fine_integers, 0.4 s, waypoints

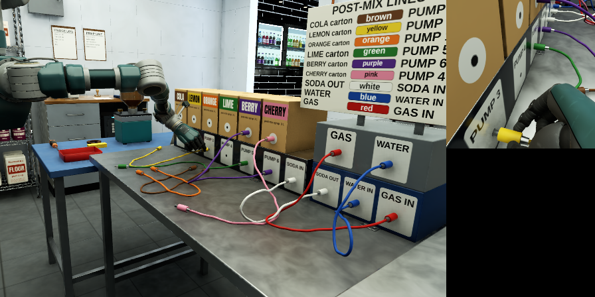R 659 -362 874, 54 -25 -81, -41 -91 1, 2, tips 16 35 123, 17 60 125, 7 45 63, -10 43 56, -22 42 51. Base. Camera -475 -1105 1195, 85 48 -23, 50 -87 3
65921,-36151,87413,27996,-5957,9176,231,1588,3523,12320,1687,6040,12479,654,4468,6325,-1045,4261,5629,-2235,4151,5113,0,0,0

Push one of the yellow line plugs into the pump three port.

67075,-36236,87466,27635,-6728,9170,0,2088,7223,10220,2387,2240,10179,650,4479,6293,-1045,4346,5550,-2148,4112,5089,8,-7,0
